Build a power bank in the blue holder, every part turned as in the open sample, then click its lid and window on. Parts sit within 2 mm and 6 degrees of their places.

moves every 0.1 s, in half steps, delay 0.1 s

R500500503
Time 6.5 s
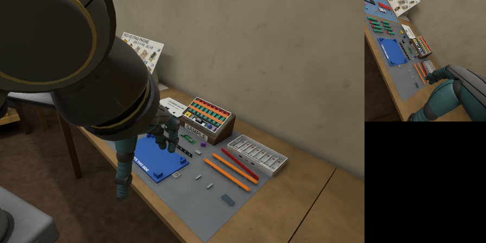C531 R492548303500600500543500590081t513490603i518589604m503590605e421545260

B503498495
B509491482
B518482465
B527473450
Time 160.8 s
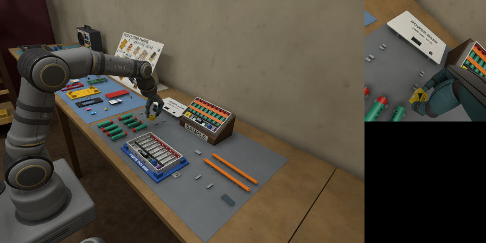C531 R474613447474596486578529556012t513522605i513555605m506538553e420544377

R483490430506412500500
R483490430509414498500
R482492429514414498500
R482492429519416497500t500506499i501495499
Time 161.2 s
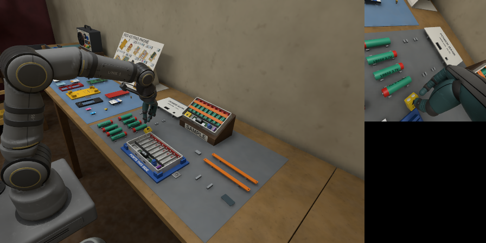C531 R471611434484596479539526588000t514530603i514547603m506538553e415541369

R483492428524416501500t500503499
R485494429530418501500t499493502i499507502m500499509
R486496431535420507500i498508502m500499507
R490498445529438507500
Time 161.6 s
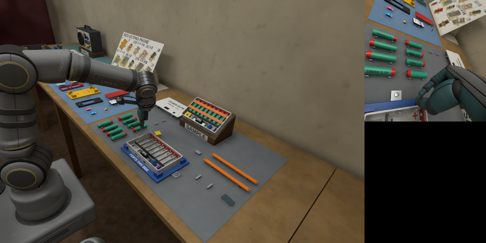C531 R467610420494599491485508598002t513529603i514550604m506536559e411540364

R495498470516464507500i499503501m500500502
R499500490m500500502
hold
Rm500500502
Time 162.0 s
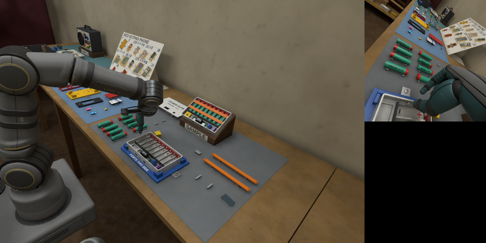C531 R467610417492600497469500595006t513526604i513553605m506536561e413540364

R500500500500500500500
hold
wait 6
R516496510498498507500t500497500i500503500
R532494523494496515500t500491500i500509500
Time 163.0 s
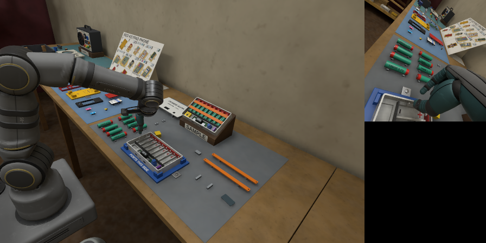C531 R467610417491600497469500595006t513526604i513553605m506536563e414540364

R553500541491494526500t500490500i500510500
R565508552489492533500i500508500
R573518559487490537500
R572524557487490537500
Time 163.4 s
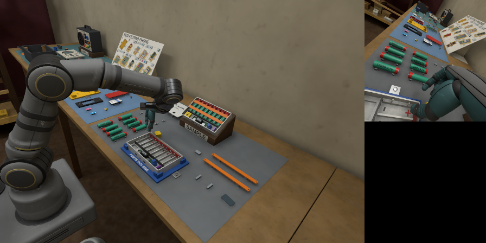C531 R477610425473596489464500593021t513516604i513563605m506536563e435549370

R564530551489492533500
R550530541491494526500
R531522524493496516500
hold
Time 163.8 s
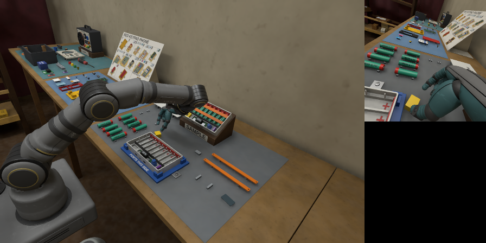C531 R485614432458589482460500592022t513515604i513564605m506536563e449563378

R504502502
hold
hold
R499510498496500508500
R496522498493502516500
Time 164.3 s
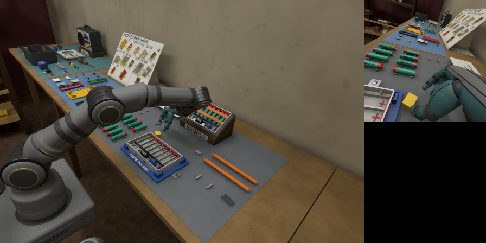C531 R486615432457588481460500592022t513515604i513564605m506536563e452568380

R495532497491502523500
R492532496489500525500
R490528495489500525500
R490524495490500522500
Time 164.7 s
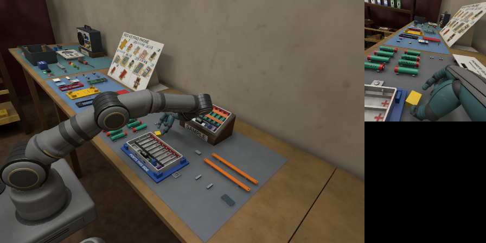C531 R485620432445580476460500592022t513515604i513564605m506536563e456575382

R490516495493500516500
R492512496
R496506498498500504500
R499502498
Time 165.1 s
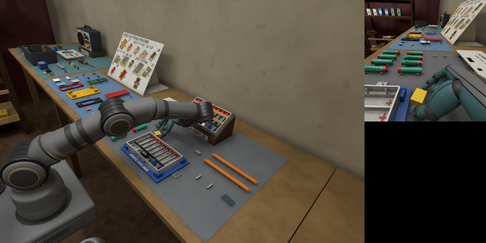C531 R483623431438574473460500592022t513515604i513564605m506536563e457578382

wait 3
R500500500
hold
R498500501
hold
hold
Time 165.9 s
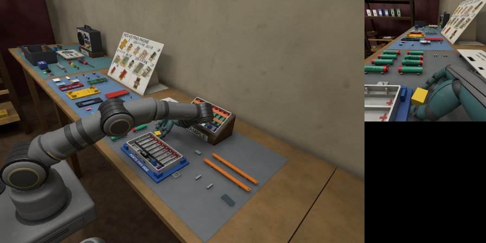C531 R483623431438573473460500592022t513515604i513564605m506536563e457578382

R500500500
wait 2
Rt500505500i500495500
Rt500510500i500489500
Rt500503500i500497500m500500499
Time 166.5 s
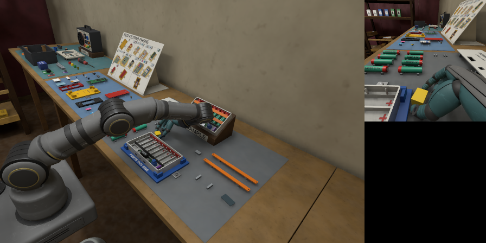C531 R483623431438573473460500592016t513519604i513559605m506536563e457578382

Ri500499500
Rt500501500i500497499
Rt501506499i501492498m500500499
Rt501510498i502489497m500500497
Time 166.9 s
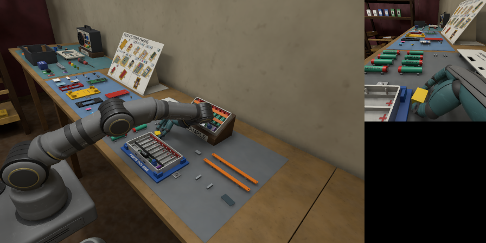C531 R483623431438573473460500592013t513520604i513556605m506536562e457578382

Rt501510498
R500496500i501491498m500500497
R500492500m500500497
R500482500502502496500
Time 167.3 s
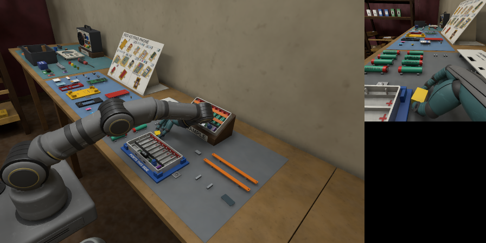C531 R483623431438573473460500592012t513521604i513555605m506536559e457578382

R501470502505506490500m500500497
R501466502509510479500
R501470504511516470500
R501478504512518464500m500500498
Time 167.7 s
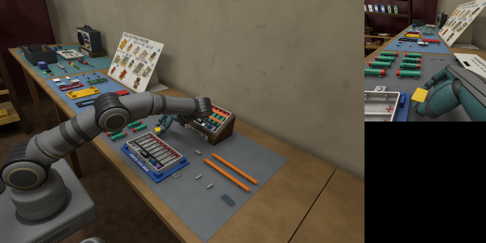C531 R483618432444581480465500594012t513521604i513555605m506536555e454569379

R501482504512520461500
R502488506512520461500
R502490506511520460500m500501499
R501492507511520460500
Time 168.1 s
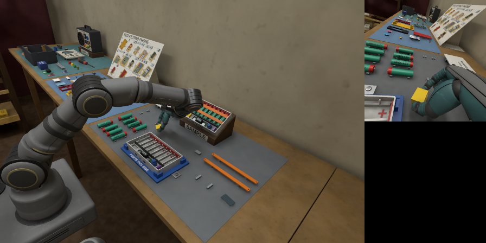C531 R484616433460591490476500597012t513521604i513555605m506537554e446559376

R501494507508520459500
R501496507505522459500
R501498507505522459500
R501498507505520459500
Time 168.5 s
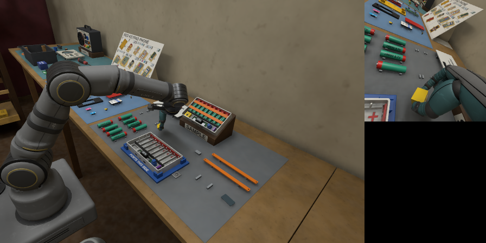C531 R485616435487599499490500600013t513521604i513555605m506537553e432548371

R499498508502520459500
R499500508501520457500
R501500510499520459500
R501502510499520459500
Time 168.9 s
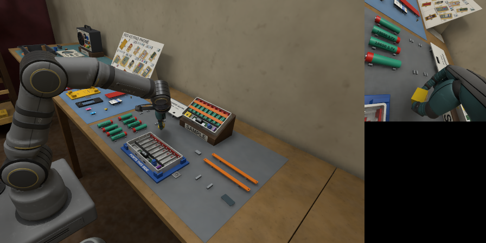C531 R485616436512599500503500600013t513521604i513555605m506537553e421543369

R501502510498520460500
R501504510495520460500
R502504509494522458500
R502506509493520461500
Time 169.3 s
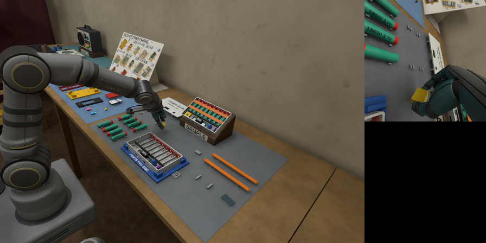C531 R486616438533594495513500599013t513521604i513555605m506537553e415541368

R502504509494516468500
R502502509495512475500
R501502507496510480500
R501504507495510478500
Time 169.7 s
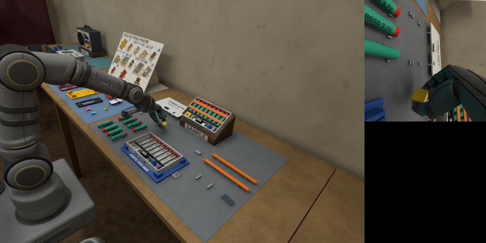C531 R487617439549586488523500597013t513521604i513555605m506537553e411540368

R501506507495510478500
R504506507493512477500
R505506506493514477500
R504510507491516471500
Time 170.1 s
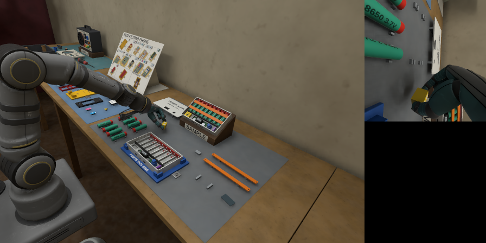C531 R487618440560578481530500595013t513521604i513555605m506537553e410541371

R505510509491514471500
R502506509495510478500
hold
hold
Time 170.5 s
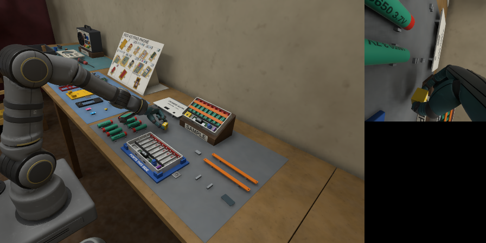C531 R488619441568568474537500593013t513521604i513555605m506537553e411542374

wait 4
R504500499
hold
hold
hold
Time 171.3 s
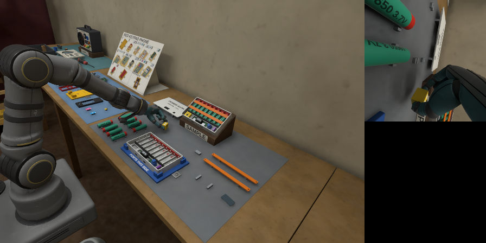C531 R488619441568568473537499593013t513521604i513555605m506537553e411542375

R502506499498500501500
R503512500498502501500
R503516500
R503514500
R502512499
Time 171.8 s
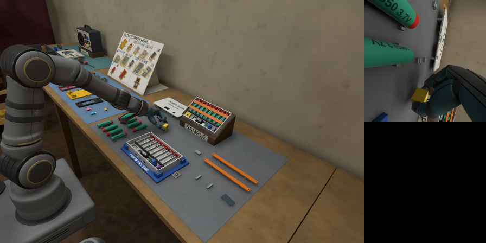C531 R488621441568568472538500593013t513521604i513555605m506537553e412542376

R502508499
hold
hold
hold
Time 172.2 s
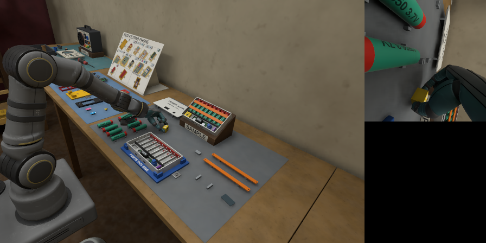C531 R488623441568568472538500593013t513521604i513555605m506537553e412542377

Rt500505499i500496499
Rt500501500i500499500
Rt500499500i500501500
Rt500498500i500501500
Rt500498500i500502500
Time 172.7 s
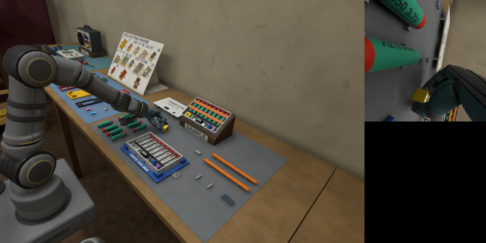C531 R488623441568568472538500593015t513520604i513557605m506537553e412542377

Rt500497500i500503500
Rt500496500i500505500m500499503
Ri500505500m500500505
hold
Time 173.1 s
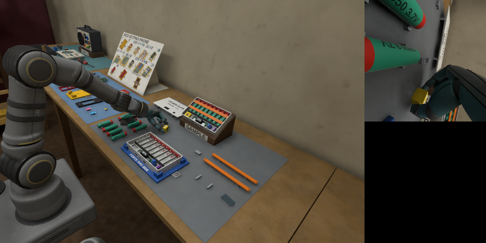C531 R488623441568568472538500593020t513517604i513561605m506537555e412542377

Rm499500505
R502498499502500509500m499500504
R503496497508500525500m500499504
R505492496513500537500
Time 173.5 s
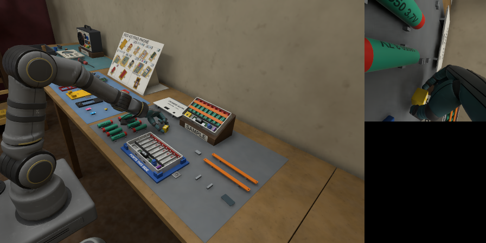C531 R488623441564572473538501593022t513515604i513563605m505537561e412542376

R507490496516500541500
R509488498519500541500
R509488498519500541500
R509488498519500544500
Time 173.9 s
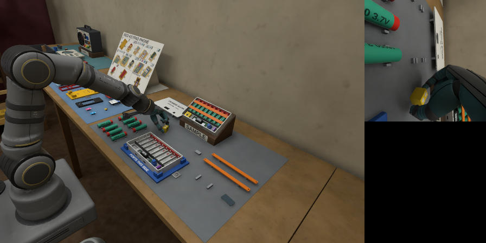C531 R489622440547586480538501592022t513515604i513563605m506536562e413542374

R507492499519498544500
R506494500520498546500
R506494500520498546500
R507494499519500544500
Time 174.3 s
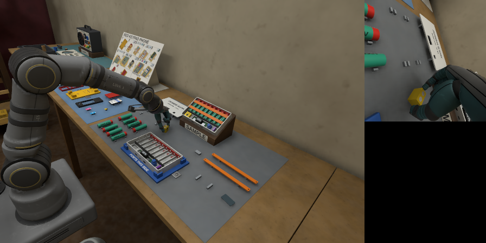C531 R489621440522597490538501593022t513515604i513563605m506536562e419542370

R509496498519500544500
R509500498519500544500
R509500498519498544500
R507502496517498545500
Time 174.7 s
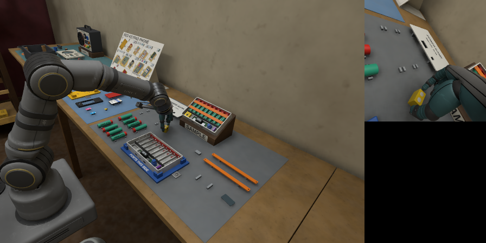C531 R489620441492600503537500593022t513515604i513563605m506536562e429546368

R507504496517500545500
R507506496517500545500
R507508496519500544500
R507508496519500544500
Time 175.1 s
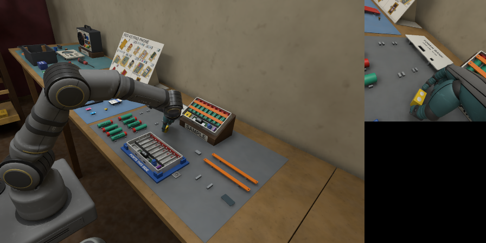C531 R490621440468594512536501593022t513515604i513563605m506536562e437550367

R507510496519500544500
R507510496518500543500
R506512498518500543500
R506510498515500537500
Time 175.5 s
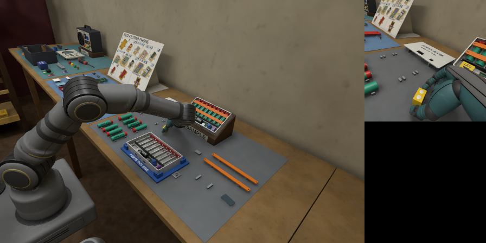C531 R490622440445580522536500593022t513515604i513563605m506536562e446557366

R504506499509500524500
hold
hold
hold
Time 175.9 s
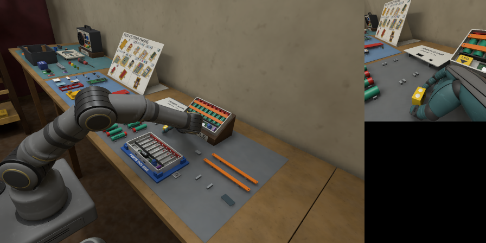C531 R490623440434571526536500593022t513515604i513563605m506536562e452562365

hold
hold
hold
R498500501
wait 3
Rt500502500i500498500
Rt500508500i500493500
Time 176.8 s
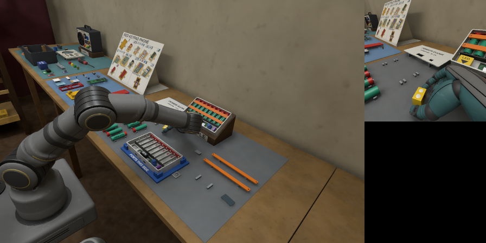C531 R490623440434571526536500593022t513515604i513563605m506536562e452562365

Rt500504500i500496500
Rt500505499i500495499m500500499
Rt500502500i500497500m500501500
Rt500504500i500496500
Rt500501500i500499500
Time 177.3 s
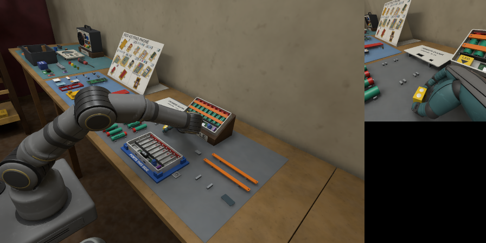C531 R490623440434571526536500593013t513521605i513557605m506537562e452562365

Rt501505499i501495499m500500499
Rt501509498i502491498m500500497
hold
R500498500t501511497i501490497m500500497
R500494500m500500497
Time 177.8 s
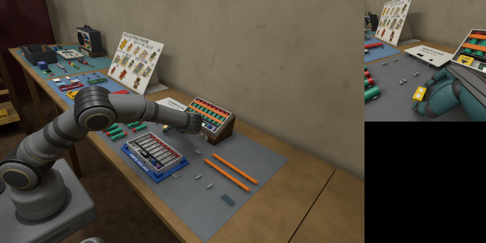C531 R490623440434571526536500593012t513522604i514556605m506537559e452562365

R500490500
R500482500496500493500m500500497
R498478501492500481500
R496478501487500469500
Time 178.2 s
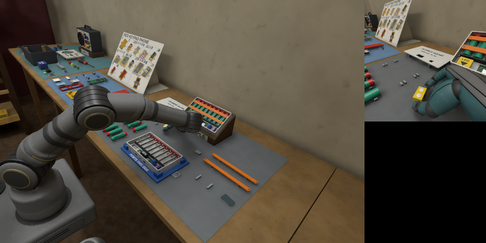C531 R490621440435572525536500593012t513523604i513556605m506537557e451561365

R494484502485500463500m500500498
R494488502485500460500
R494490502485500460500
R494492502484498459500m500501499
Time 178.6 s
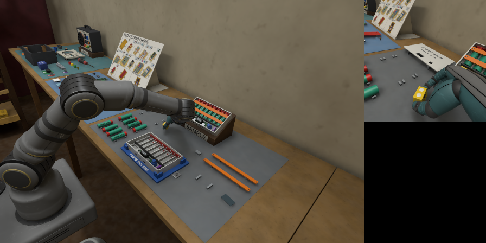C531 R490619441454587518536500593012t513523604i513556605m506537554e441553366

R494494502484500459500
R494496502484500459500
R494496502484500459500
R494498502484500459500
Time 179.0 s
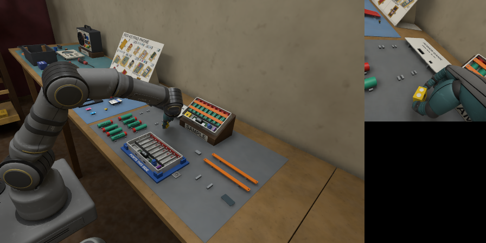C531 R489618441477597509536500593012t513523604i513556605m506538553e432547368

R494498502484500459500
R494500502484500459500
R494500502484500459500
R494502502484498459500
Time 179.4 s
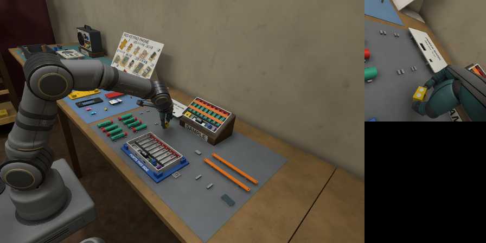C531 R489618441502600499536500593012t513523604i513556605m506538553e424544369

R494502502484498459500
R494502502484500459500
R494502502484500459500
R494502502484500459500
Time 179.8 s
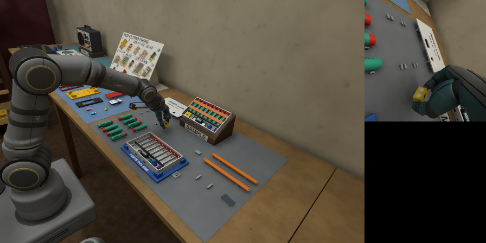C531 R489618441524596490536501593012t513523604i513556605m506538553e419542370

R494504502484500459500
R494504502485500460500
R494506502485500460500
R495506504485500460500
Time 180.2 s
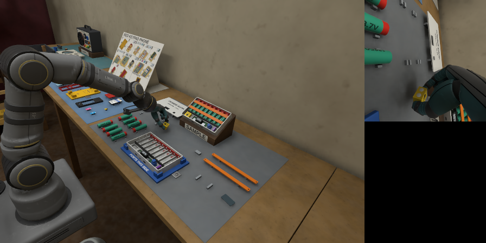C531 R488619441547586481536501593012t513523604i513556605m506538553e413541372

R498508504486500462500
R500504506491498471500
hold
hold
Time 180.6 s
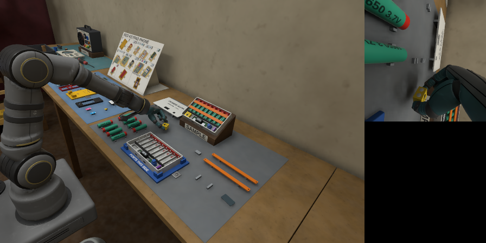C531 R488620441566571475536500593012t513523604i513556605m506538553e412542375

hold
hold
hold
R502506496
R500514494
